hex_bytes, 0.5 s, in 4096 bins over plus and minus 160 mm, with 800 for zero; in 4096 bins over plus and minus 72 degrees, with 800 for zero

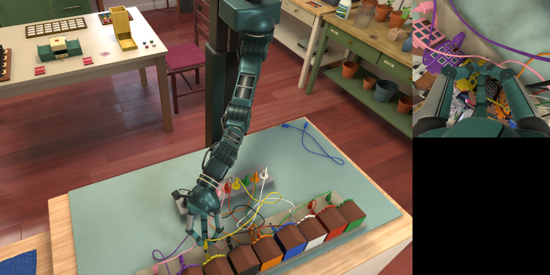R -2 789 397, 3 83 -56, 84 28 46, 4, tips 0 -14 152, 3 2 150, -12 7 152. Base. Camera 1708, 0 70 72, 100 0 0

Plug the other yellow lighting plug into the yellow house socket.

81B80B829800800800FFF80D7EB8127D27F67EB800800800800800800
